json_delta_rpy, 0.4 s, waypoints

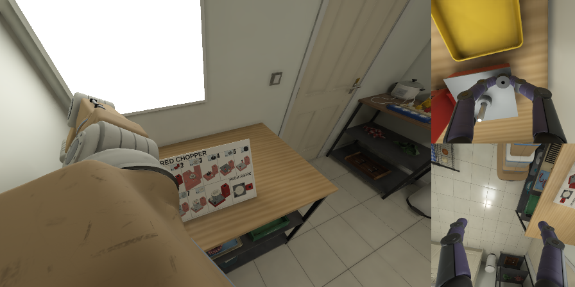R 410 -138 559, 0 0 -100, 0 100 0, 126, tips 0 -74 146, 0 74 147. L -128 668 60, 0 0 -100, -93 37 0, 19, tips 0 18 146, 0 -18 146. Base. Head 57 40. Camera 58 76 722, 41 64 -65, 84 -54 0

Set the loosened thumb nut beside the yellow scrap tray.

{"right": {"position": {"x": 0.1, "y": 0.2, "z": 0.0}}, "left": {"position": {"x": 1.0, "y": 1.0, "z": 0.5}, "rotation": {"roll": -0.1, "pitch": 0.1, "yaw": 54.3}, "grip": 0.03, "thumb": {"thumb_x": 0.0, "thumb_y": -13.0, "thumb_z": -5.4}, "index": {"index_x": 0.0, "index_y": 18.7, "index_z": -7.4}}, "base": {"forward": 0.0, "left": 0.2, "turn_left": 0.0}}
